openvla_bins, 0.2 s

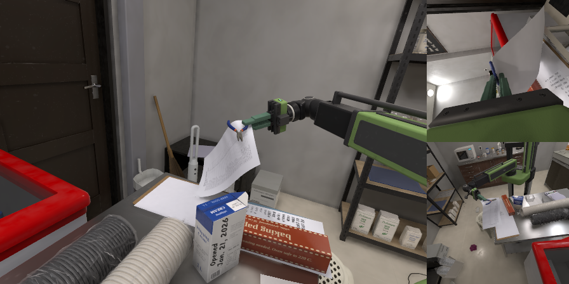R 110 -55 764, -92 28 -28, 11 86 50, 11. Camera 1263, 8 -93 -35

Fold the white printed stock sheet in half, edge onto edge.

129 113 122 128 128 128 0
